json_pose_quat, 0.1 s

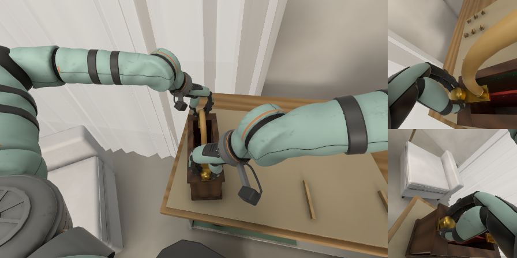R 312 123 165, 0 1 -100, -3 100 1, 22, tips 13 21 105, 20 56 105, 6 55 106. L 496 219 166, 1 0 -100, -87 49 -1, 23, tips 12 -20 104, 20 -56 105, 6 -56 105. Base. Head 27 42. Camera 143 40 546, 56 34 -76, 45 -89 -7
{"right": {"position": [0.312, 0.123, 0.165], "rotation": [0.002, -0.014, 1.000, 0.003], "gripper": 0.022, "thumb": [0.013, 0.021, 0.105], "index": [0.020, 0.056, 0.105], "middle": [0.006, 0.055, 0.106]}, "left": {"position": [0.496, 0.219, 0.166], "rotation": [0.005, -0.504, 0.864, -0.001], "gripper": 0.023, "thumb": [0.012, -0.020, 0.104], "index": [0.020, -0.056, 0.105], "middle": [0.006, -0.056, 0.105]}, "base": [0.000, 0.000, 0.000], "head": [0.473, 0.732]}

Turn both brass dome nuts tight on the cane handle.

{"right": {"gripper": 0.017, "thumb": [0.013, 0.023, 0.104], "index": [0.020, 0.051, 0.105], "middle": [0.005, 0.053, 0.105]}, "left": {"gripper": 0.020, "thumb": [0.013, -0.019, 0.104], "index": [0.020, -0.053, 0.105], "middle": [0.006, -0.051, 0.105]}, "head": [0.470, 0.733]}
